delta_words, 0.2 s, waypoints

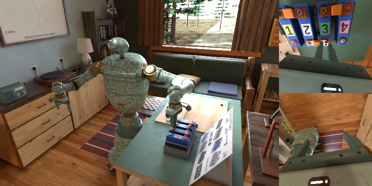R -648 753 1365, 3 100 9, -93 -1 36, 110. L 194 646 957, 1 100 1, -68 1 -73, 16. Base. Camera 802, -1 41 91, 100 2 0

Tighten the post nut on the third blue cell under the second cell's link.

R down 1 tipaway 0 L up 1 near 1 ccw 27 B500500500
